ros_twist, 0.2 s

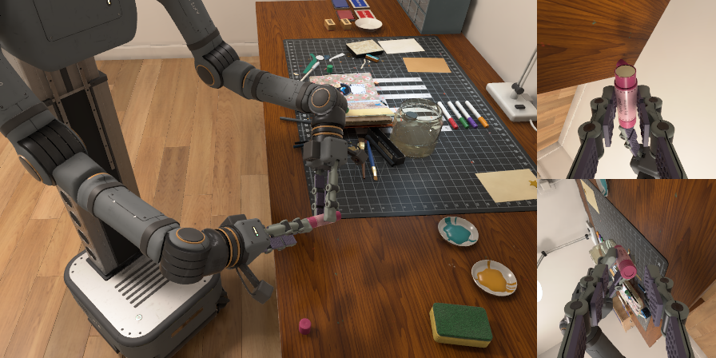R 621 44 149, 18 89 -43, -43 -32 -84, 38. L 622 141 127, 51 -65 -57, 71 -6 70, 20. Camera 928 -361 755, -49 54 -68, 74 67 0

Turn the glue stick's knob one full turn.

right_twist: {linear: {x: 0.000, y: 0.032, z: -0.010}, angular: {x: 0.06, y: -0.34, z: 0.22}}
right_gripper: {position: 0.038}
left_twist: {linear: {x: 0.007, y: 0.001, z: 0.000}, angular: {x: -0.28, y: 0.26, z: 0.24}}
left_gripper: {position: 0.000}
